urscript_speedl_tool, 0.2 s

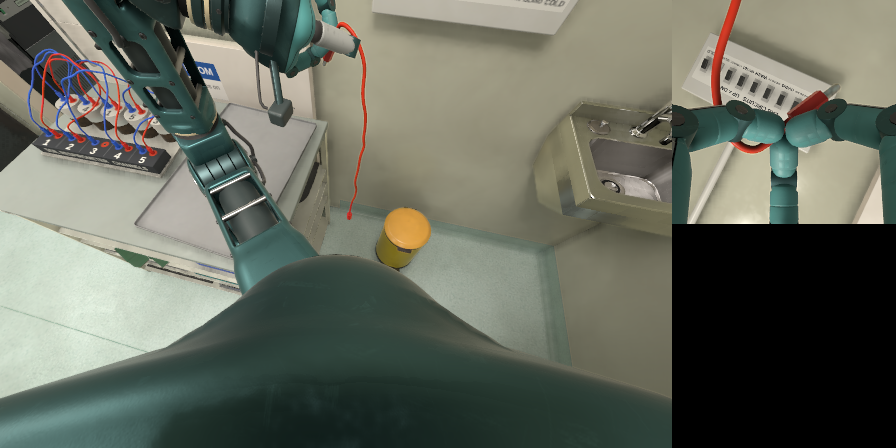R 0 182 368, 57 52 64, -76 2 65, 3, tips 0 -9 138, 9 5 133, -8 5 138. Base. Head 0 63. Camera 1563, 0 89 45, 100 0 0

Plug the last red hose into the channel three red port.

speedl(in_tool([0.000, 0.000, 0.000, 0.00, 0.00, 0.00]), a=5)
rq_move(255)
set_thumb([0.000, -0.004, 0.005])
set_index([0.005, 0.002, 0.006])
set_middle([-0.010, 0.005, 0.010])
set_base([0.000, 0.000, 0.00])
set_head([0.00, 0.00])
